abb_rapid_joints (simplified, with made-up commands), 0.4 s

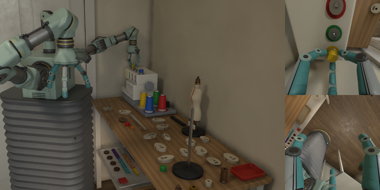R joints 170 74 -129 115 -126 160 -73, 278 -418 398, 0 0 -100, -71 -71 0, 142, tips 0 -82 147, 71 41 147, -71 41 147. L joints 125 80 -106 51 -151 139 160, 334 734 266, 0 -1 -100, -43 -90 1, 34, tips 0 25 146, 21 -12 146, -23 -13 147. Torso joints 309. Base. Camera 677 -1412 696, -12 95 -29, 99 13 3
T_ROB_R: MoveAbsJ [170.1,73.8,-129.0,114.5,-125.5,159.7,-73.4], v10, fine, tool0;
T_ROB_R: g_MoveTo 142.1;
T_ROB_R: Set_thumb [0.0,-81.9,146.7];
T_ROB_R: Set_index [70.7,40.8,146.7];
T_ROB_R: Set_middle [-70.7,40.8,146.7];
T_ROB_L: MoveAbsJ [125.3,79.9,-105.9,50.5,-150.5,139.0,159.8], v10, fine, tool0;
T_ROB_L: g_MoveTo 34.3;
T_ROB_L: Set_thumb [0.0,25.1,146.4];
T_ROB_L: Set_index [21.4,-12.2,146.2];
T_ROB_L: Set_middle [-22.5,-12.5,146.8];
Set_torso [309.2];
Set_base [0.0,0.0,0.0];

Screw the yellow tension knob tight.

T_ROB_R: Set_thumb [0.0,-81.8,146.7];
T_ROB_R: Set_index [70.7,40.8,146.8];
T_ROB_R: Set_middle [-70.7,40.8,146.8];
T_ROB_L: MoveAbsJ [125.0,79.9,-105.7,50.5,-150.3,138.8,160.2], v10, fine, tool0;
T_ROB_L: g_MoveTo 29.4;
T_ROB_L: Set_thumb [0.0,21.1,146.4];
T_ROB_L: Set_index [18.4,-11.2,146.2];
T_ROB_L: Set_middle [-18.5,-10.5,146.8];
